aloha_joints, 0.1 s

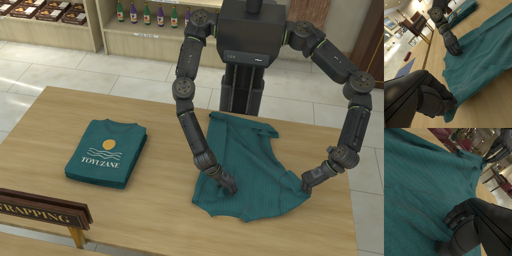R joints 61 9 -97 41 120 -43 -76, 553 1 819, 0 0 -100, 5 100 0, 34, tips 13 15 104, 18 62 105, 3 61 105, -11 62 103, -23 65 92. L joints 69 53 -90 66 123 -52 -75, 561 303 932, 0 0 -100, -35 93 0, 0, tips 11 -38 104, 18 -40 105, 3 -41 107, -11 -38 102, -24 -40 92. Torso joints 834. Base. Camera 1432 15 2055, -69 -13 -71, -20 98 1
[1.199, 0.919, -1.579, 1.153, 2.155, -0.910, -1.301, 0.00, 0.011, -0.038, 0.104, 0.018, -0.040, 0.105, 0.003, -0.041, 0.107, -0.011, -0.038, 0.102, -0.024, -0.040, 0.092, 1.067, 0.150, -1.693, 0.718, 2.086, -0.759, -1.329, 0.42, 0.013, 0.015, 0.104, 0.018, 0.062, 0.105, 0.003, 0.061, 0.105, -0.011, 0.062, 0.103, -0.023, 0.065, 0.092, 0.834, 0.000, 0.000, 0.000]

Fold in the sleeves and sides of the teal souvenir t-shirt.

[1.199, 0.919, -1.579, 1.153, 2.155, -0.911, -1.301, 0.00, 0.017, -0.070, 0.084, 0.014, -0.020, 0.093, 0.005, -0.029, 0.099, -0.011, -0.038, 0.102, -0.023, -0.040, 0.092, 1.067, 0.150, -1.693, 0.718, 2.086, -0.759, -1.329, 0.32, 0.013, 0.019, 0.104, 0.018, 0.056, 0.105, 0.003, 0.056, 0.105, -0.011, 0.056, 0.103, -0.023, 0.061, 0.092, 0.834, 0.000, 0.000, 0.000]
